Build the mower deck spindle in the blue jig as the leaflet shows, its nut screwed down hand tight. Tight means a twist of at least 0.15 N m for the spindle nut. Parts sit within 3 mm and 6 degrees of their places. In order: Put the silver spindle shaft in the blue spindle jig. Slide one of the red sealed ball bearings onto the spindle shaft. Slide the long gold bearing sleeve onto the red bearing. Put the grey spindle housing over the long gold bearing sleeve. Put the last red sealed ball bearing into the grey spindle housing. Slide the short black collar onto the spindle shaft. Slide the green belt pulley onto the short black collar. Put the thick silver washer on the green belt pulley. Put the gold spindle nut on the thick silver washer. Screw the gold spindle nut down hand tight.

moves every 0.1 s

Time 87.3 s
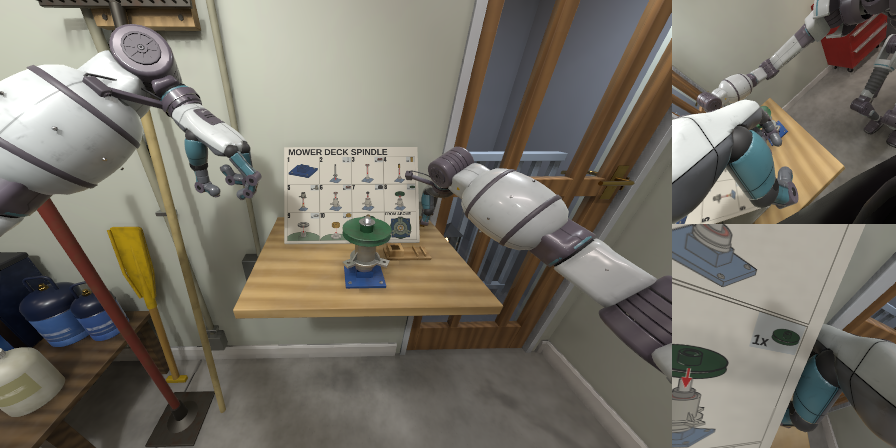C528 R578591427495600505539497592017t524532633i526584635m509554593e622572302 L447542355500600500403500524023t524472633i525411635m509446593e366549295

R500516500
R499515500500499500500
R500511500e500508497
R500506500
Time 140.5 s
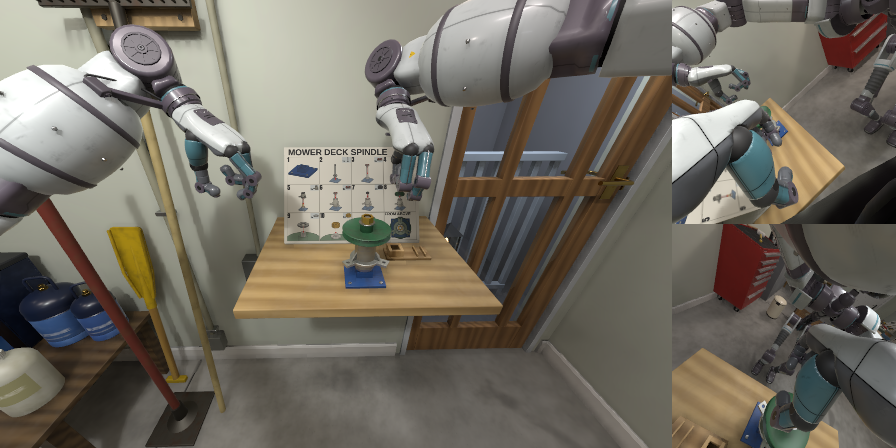C528 R535541356500600498501498400023t524528634i525589635m508554593e601484301 L447542355500600500403500524023t524472633i525411635m509446593e365549294

R525490495499514500500e527506488
R517494497499509500500e519506492
R508497499e510505497
R502499500500501500500
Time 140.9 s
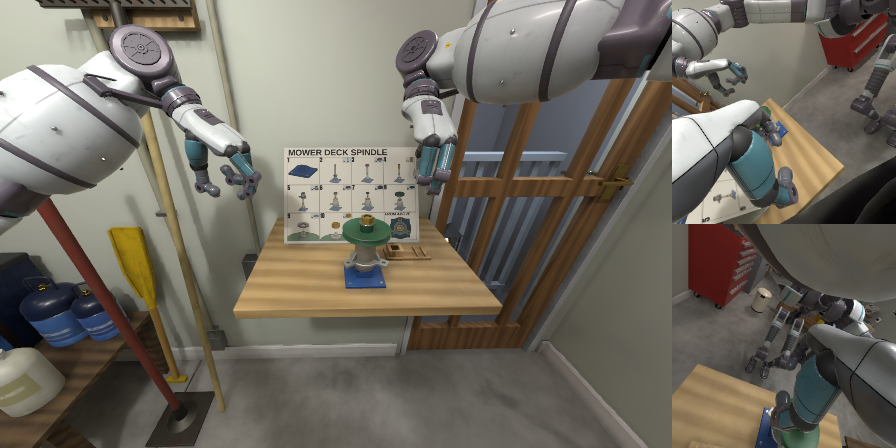C528 R543538354499600498486497401023t524528634i525589635m508554593e610486297 L447542355500600500403500524023t524472633i525411635m509446593e365549294

hold
R500500500
hold
hold
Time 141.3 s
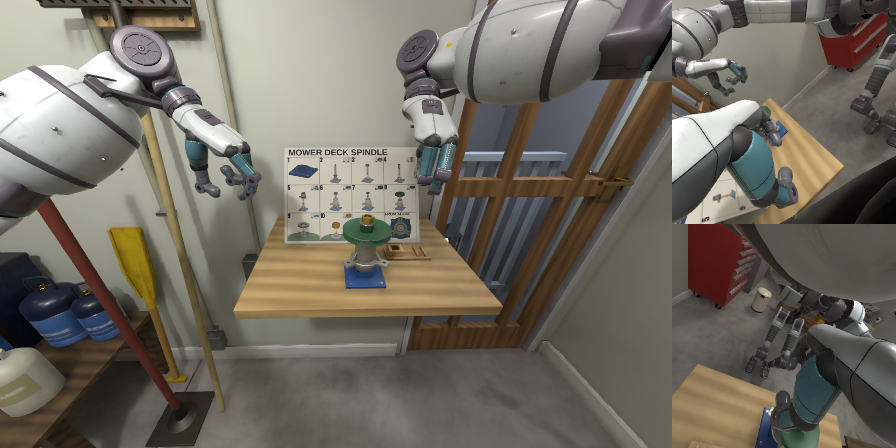C528 R543538354499600498486498401023t524528634i525589635m508554593e610487297 L447542355500600500403500524023t524472633i525411635m509446593e365549294

hold
hold
hold
hold
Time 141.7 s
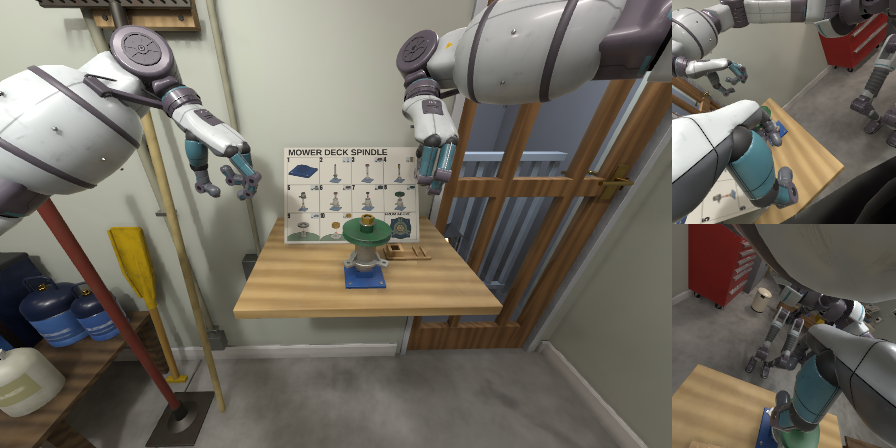C528 R543538354499600498486498401023t524528634i525589635m508554593e610486297 L447542355500600500403500524023t524472633i525411635m509446593e365549294

hold
hold
hold
hold
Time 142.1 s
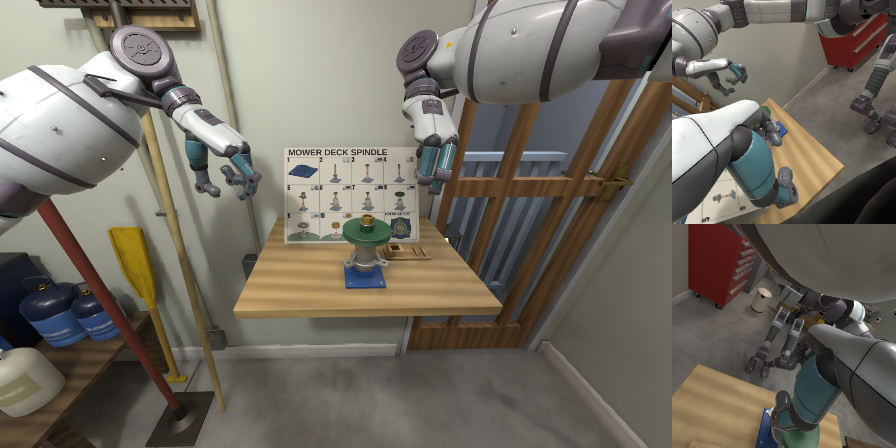C528 R543538354499600498486498401023t524528634i525589635m509554593e610486297 L447542355500600500403500524023t524472633i525411635m509446593e365549294

done
